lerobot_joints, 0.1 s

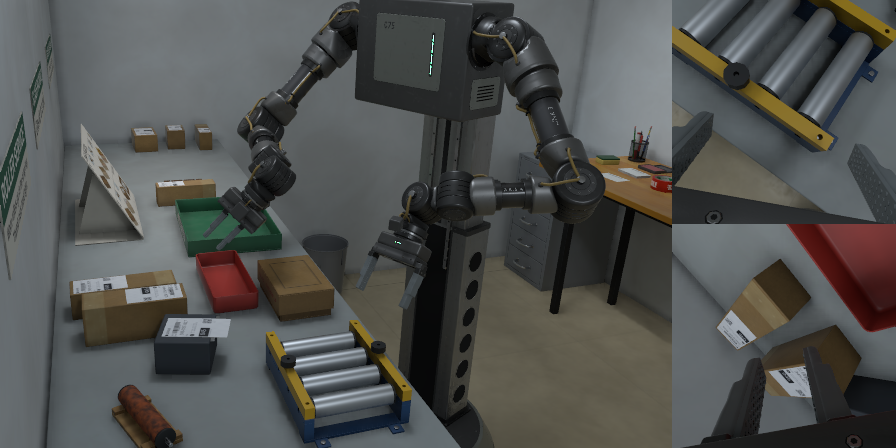R joints 41 17 -72 86 2 -90 24, 605 -152 968, 60 -35 -72, -39 66 -64, 32. L joints 22 45 -53 114 -36 -67 -84, 484 276 953, 58 3 -82, 0 -100 -4, 110. Torso joints 946. Base. Camera 1435 1089 1570, -66 -66 -35, -72 69 4
{"right_j1.pos": 40.8, "right_j2.pos": 17.0, "right_j3.pos": -72.1, "right_j4.pos": 86.2, "right_j5.pos": 2.0, "right_j6.pos": -89.8, "right_j7.pos": 24.4, "right_grip.pos": 29, "left_j1.pos": 22.4, "left_j2.pos": 45.3, "left_j3.pos": -52.5, "left_j4.pos": 114.3, "left_j5.pos": -36.0, "left_j6.pos": -66.7, "left_j7.pos": -84.1, "left_grip.pos": 100, "t1.pos": 946.2, "forward.pos": 0.0, "left.pos": 0.0, "turn_left.pos": 0.0}

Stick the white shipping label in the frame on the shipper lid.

{"right_j1.pos": 40.8, "right_j2.pos": 17.2, "right_j3.pos": -72.2, "right_j4.pos": 86.5, "right_j5.pos": 2.1, "right_j6.pos": -90.0, "right_j7.pos": 24.5, "right_grip.pos": 29, "left_j1.pos": 22.4, "left_j2.pos": 45.4, "left_j3.pos": -52.5, "left_j4.pos": 114.5, "left_j5.pos": -35.9, "left_j6.pos": -66.9, "left_j7.pos": -84.1, "left_grip.pos": 100, "t1.pos": 946.2, "forward.pos": 15.0, "left.pos": 0.8, "turn_left.pos": 6.5}
